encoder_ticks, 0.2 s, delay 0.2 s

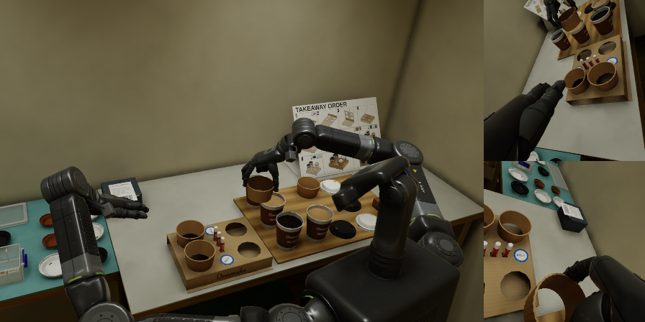R joints 112 36 -87 92 93 -66 17, 549 -74 195, 0 0 -100, 74 67 0, 81, tips 15 0 126, 23 97 126, 6 94 126, -10 42 56, -22 41 51. L joints 98 63 -59 72 111 -98 -48, 501 399 220, 0 0 -100, -43 90 0, 30, tips 56 -104 75, 26 -143 96, 4 -153 102, -18 -145 97, -40 -123 85. Torso joints 225. Base. Camera -311 611 933, 70 -49 -51, -54 -84 7
3322,2453,1057,3098,3105,1297,2244,81,15,0,126,23,97,126,6,94,126,-10,42,56,-22,41,51,3159,2763,1376,2862,3307,935,1506,30,56,-104,75,26,-143,96,4,-153,102,-18,-145,97,-40,-123,85,225,0,0,2048

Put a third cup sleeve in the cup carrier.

3291,2344,1002,3078,3022,1369,2351,65,15,7,127,24,94,126,6,90,126,-10,42,56,-21,41,52,3165,2762,1378,2863,3307,931,1510,29,55,-104,75,26,-143,96,4,-153,102,-18,-145,97,-40,-123,85,222,0,0,2048
